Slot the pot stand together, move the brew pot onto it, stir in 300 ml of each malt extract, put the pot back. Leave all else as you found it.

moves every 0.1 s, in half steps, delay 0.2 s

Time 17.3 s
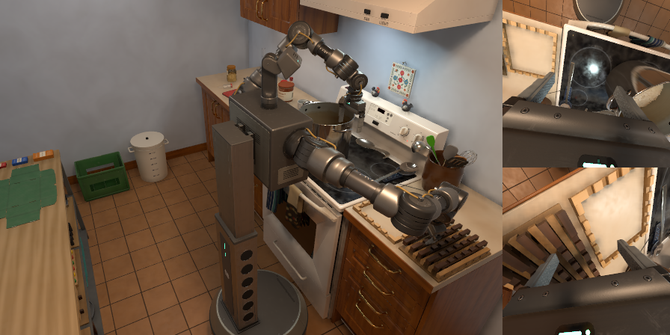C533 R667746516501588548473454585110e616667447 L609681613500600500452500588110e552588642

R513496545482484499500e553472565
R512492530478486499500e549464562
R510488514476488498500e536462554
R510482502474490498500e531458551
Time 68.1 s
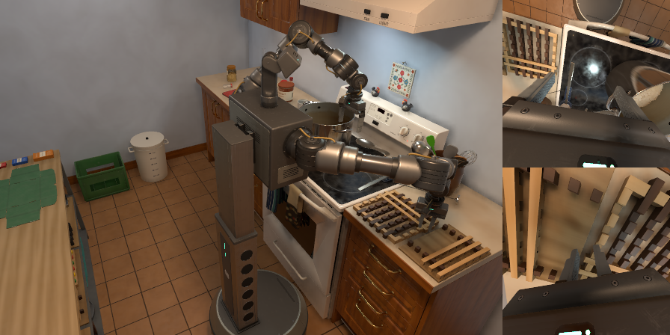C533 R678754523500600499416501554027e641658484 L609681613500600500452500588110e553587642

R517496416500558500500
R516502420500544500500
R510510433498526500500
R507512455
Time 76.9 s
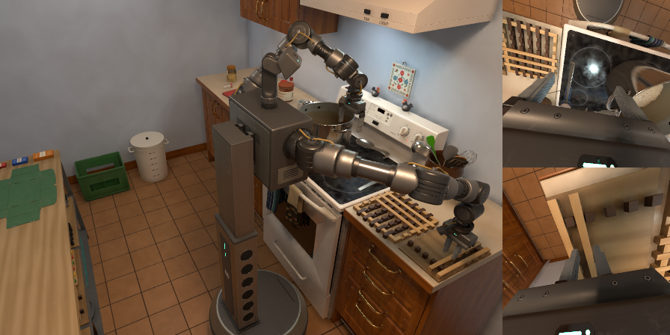C533 R686755489499600500455499589027e634659470 L609681613500600500452500588110e552588642

R507512505
R515524510498498498500
R522534516
R524538516
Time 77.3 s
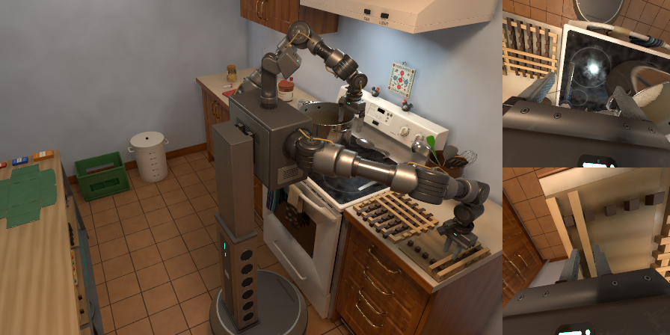C533 R687756489499600500454500589027e635660471 L609681613500600500452500588110e552588642

R524536514
R519530509500500500473
R511516506
hold
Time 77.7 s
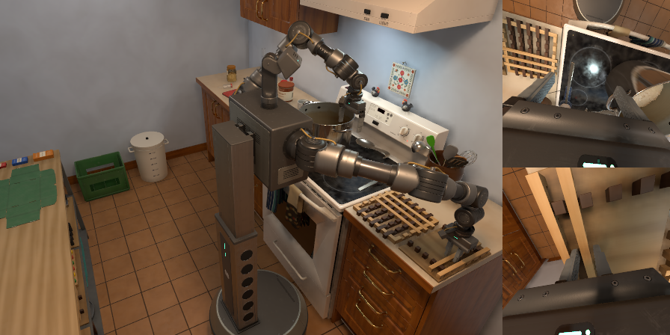C533 R691763492500600499454500589027e638665479 L609681613500600500452500588110e552588642

hold
hold
hold
R500498500
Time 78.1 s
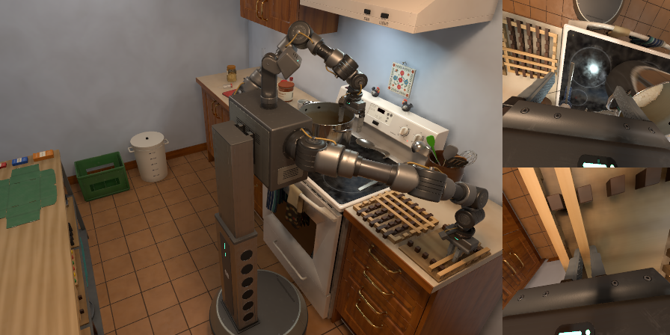C533 R693765493500600499454500589015e639667482 L609681613500600500452500588110e552588642

R500482500
R498462502
R493442509500494500500
R483436522500482500500
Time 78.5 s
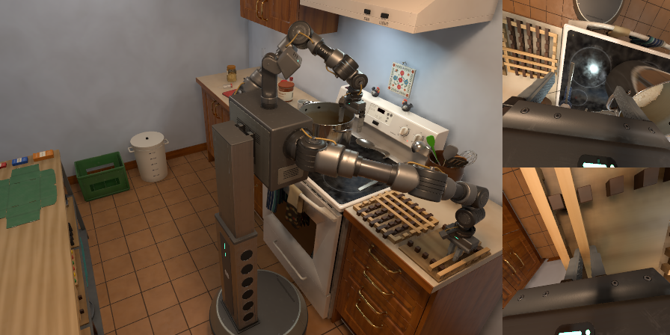C533 R693762493500600500454500589015e639666481 L609681613500600500452500588110e552588642

R466456547500460500500
R449488569500442500500e494474489
R441504584500430500500
R438508588500426500500
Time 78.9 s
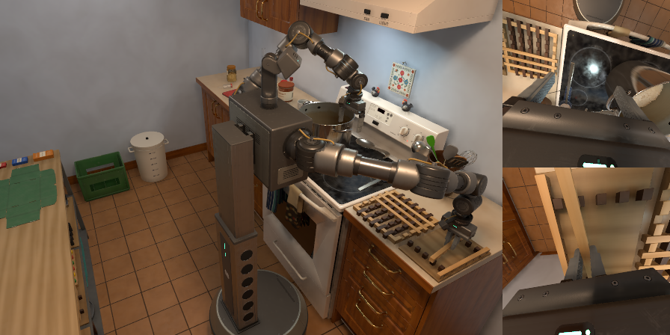C533 R688753499500600499438501578015e637659476 L609681613500600500452500588110e552588642

R438506588500426502500
R436506587500426502500
R436506585502428502500
R436506587502428500500e514490539
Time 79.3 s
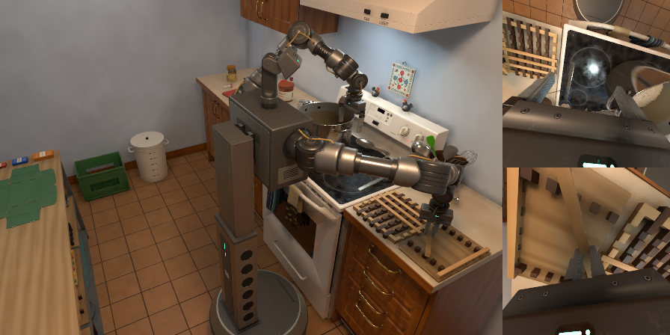C533 R676754517501600499407501537015e638656478 L609681613500600500452500588110e552588642

R438506588502428500500
R438506586500428500500
R441510582500434500500
R446514575500446500500
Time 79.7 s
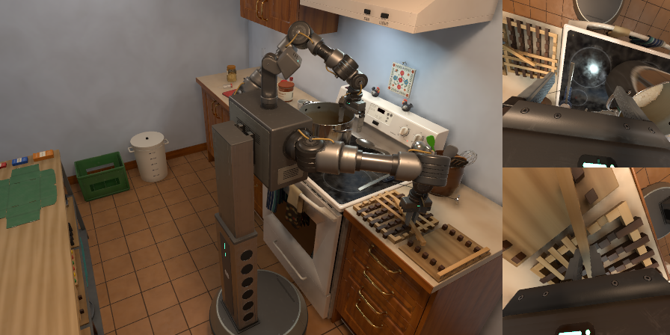C533 R663756535501600500401501485015e641655486 L609681613500600500452500588110e552588642

R459520556500468500500
R472522538500486502500
R485514520
hold
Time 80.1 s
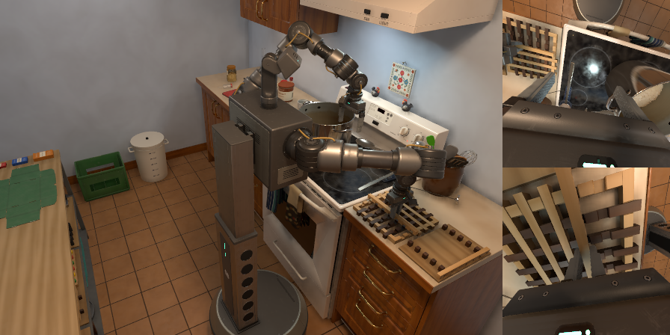C533 R653759549501600500411501454015e644656497 L609681613500600500452500588110e552588642

R498500500
hold
hold
hold
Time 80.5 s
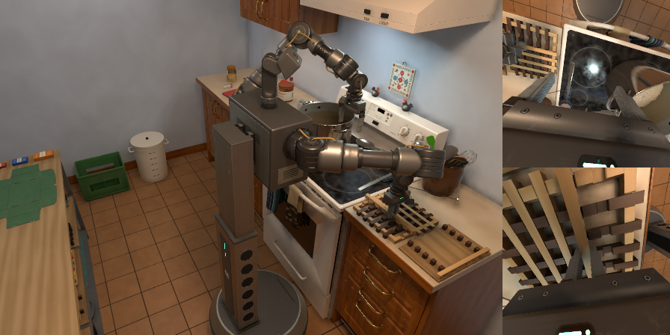C533 R652760550500600500411500454015e645658500 L609681613500600500452500588110e552588642

R502506498
R504514499
R502520498
R500522500
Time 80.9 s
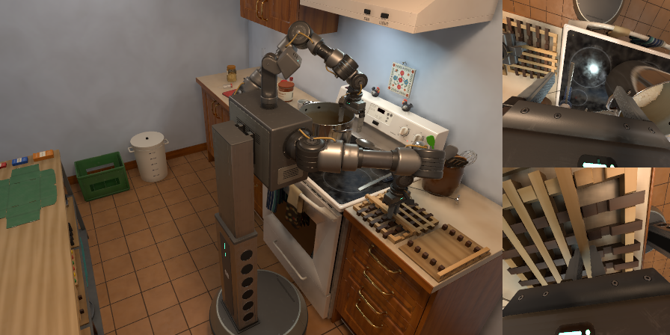C533 R652761550500600500411500454015e645658500 L609681613500600500452500588110e552588642

R500526500e501514506
R500530500e501516508
R500534500e499518504
R500534500e499518504
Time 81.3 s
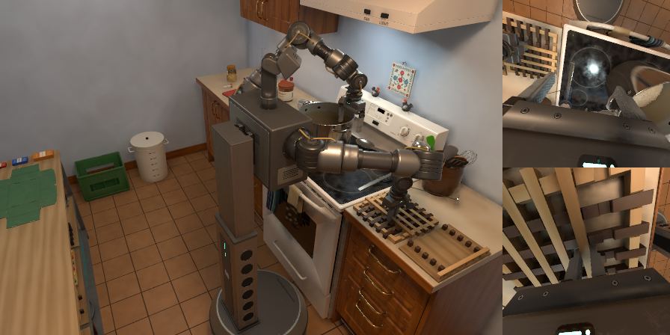C533 R653766550500600500411500454015e645661501 L609681613500600500452500588110e552588642

R500530500e499516504
R500528500500500500500e499518504
R500518500e500510502
R500506500500500500512e500500500
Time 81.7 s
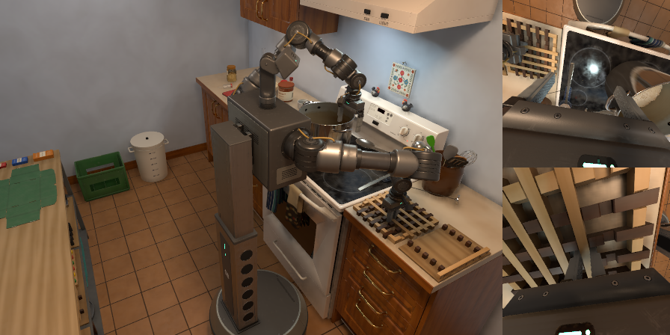C533 R653767550501600500411501454015e645662501 L608681613500600500452500588110e552588642

R500504500
R500502500
R498496500
R498492500
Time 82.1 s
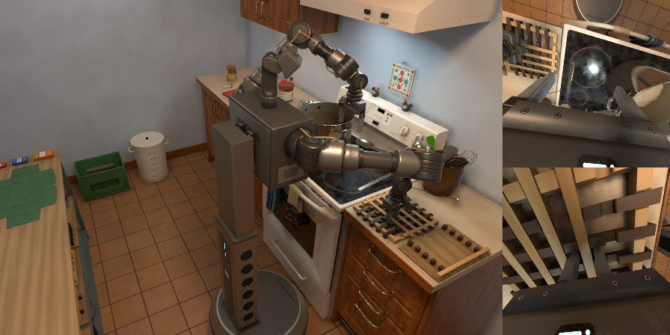C533 R653768550500600500411500454027e645662501 L610682613500600500452500588110e553588642

R500480500
R503468496500504500500
R514460478500516500500
R525458455500532500500
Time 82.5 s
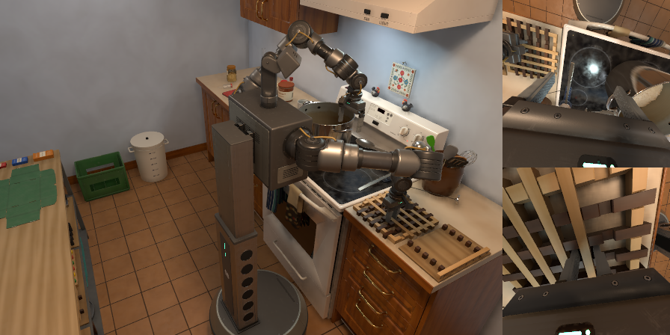C533 R653765550501600500411501454027e645661501 L609681613500600500452500588110e553587642

R540468427500552500500
R550480411500564500500
R556488399500572500500e477494426
R556490401500572500500e477492436
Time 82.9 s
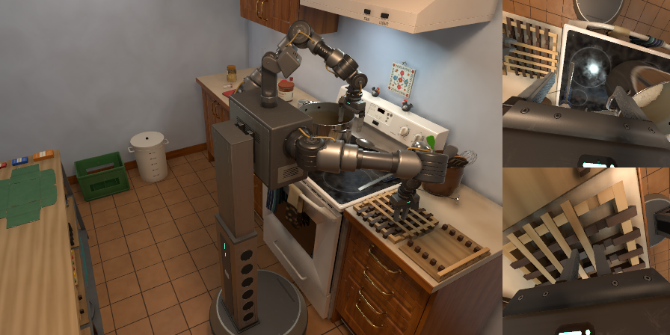C533 R659758539501600500402501480027e643657492 L609681613500600500452500588110e553587642

R556488401500572500500
R556486401500572500500
R554488401500572500500
R556488399500572500500
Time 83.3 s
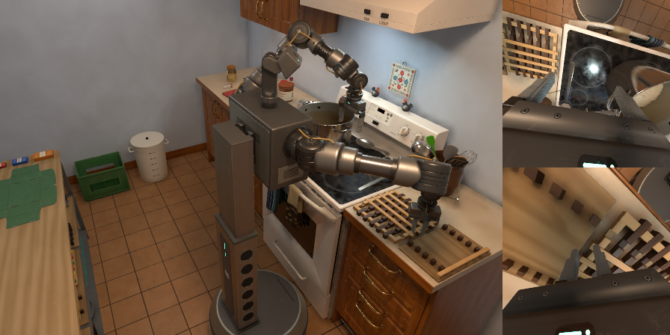C533 R670755519500600500405500531027e638656478 L609681613500600500452500588110e553588642

R556488401498570500500
R553490403498568500500
R552496409500558500500
R547502416500544500500e505506507
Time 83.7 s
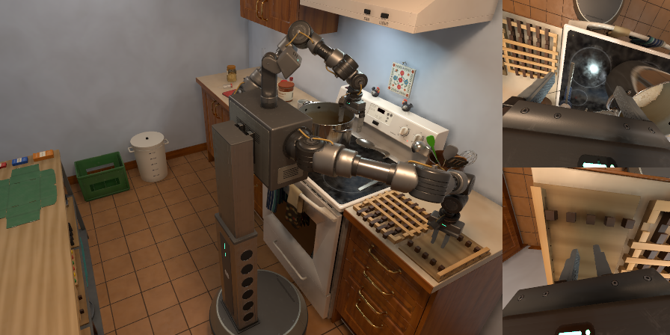C533 R681753498500600500432500573027e634657470 L609681613500600500452500588110e553588642

R536508437498524500500
R525510457
R511508479
hold
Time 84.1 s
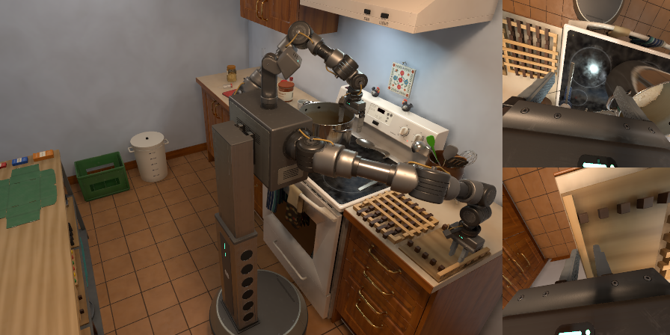C533 R690754482499600500454500589027e635659471 L609681613500600500452500588110e552588642

R500500500500500498500
hold
hold
R507512507
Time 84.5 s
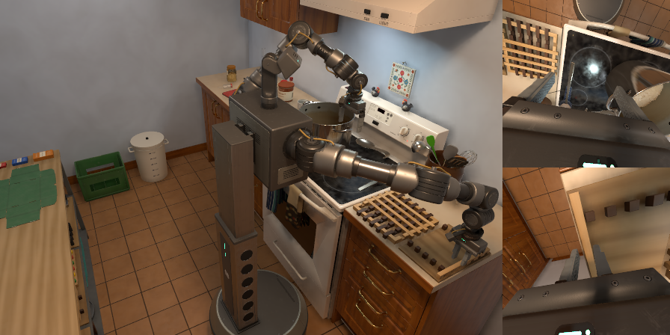C533 R691755481500600500454500589027e635660472 L609681613500600500452500588110e552588642

R514524512
R522536516
R524538514
R522536514
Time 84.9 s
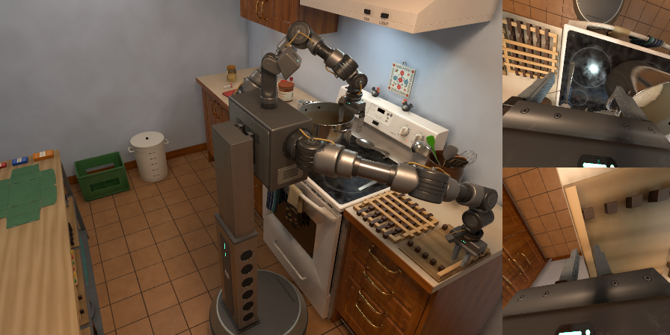C533 R692758482500600500454500589027e636662474 L609681613500600500452500588110e552588642

R519530511500500500473
R511518506
hold
hold
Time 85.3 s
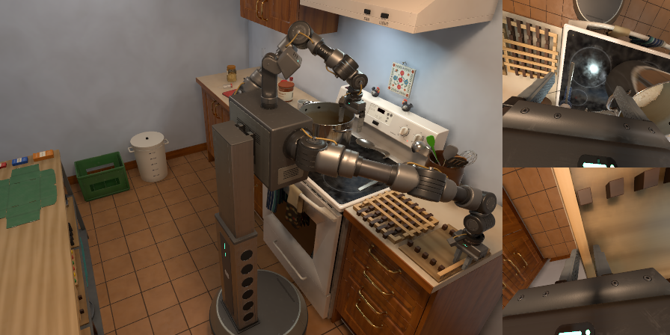C533 R697765484500600500454500589026e640668483 L609681613500600500452500588110e552588642

hold
hold
R500496500
R500480500
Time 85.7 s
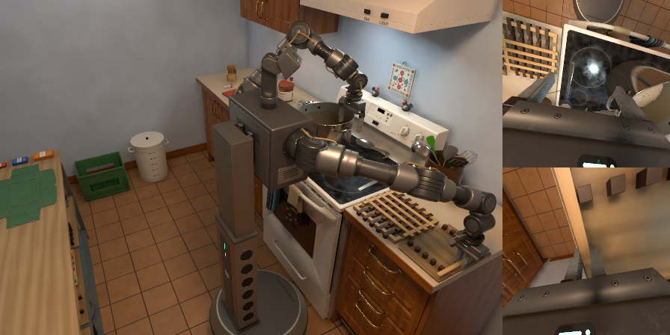C533 R697765484500600500454500589015e640669485 L609681613500600500452500588110e552588642

R498460502500498500500
R490442511500492500500
R478436523500482500500
R454458550500462500500e483454453
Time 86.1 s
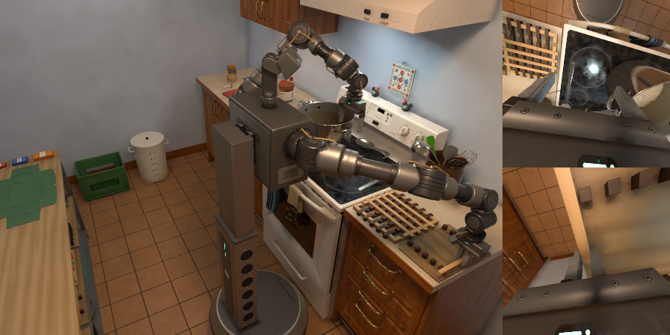C533 R697760485500600500453500588015e640666483 L609681613500600500452500588110e552588642

R430488572500442500500e482466459 Le500500498
R418504589500430502500
R417506594500426502500
R416506596502426502500
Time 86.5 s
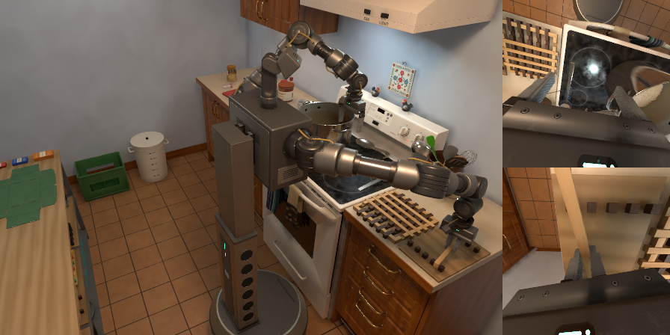C533 R689753494501600499433501574015e637657475 L609681613500600500452500588110e552588642

R414508596502426500500
R415508594502426500500e510492526
R415506594500426500500
R415506594500426502500
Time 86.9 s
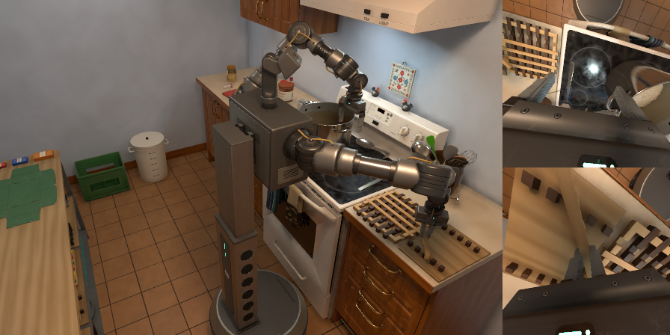C533 R670755515501600500403501525015e636656473 L609681613500600500452500588110e552588642

R417506592500428502500
R422510587500436502500
R430514576502448500500e520502566
R447520557502468500500e516506555
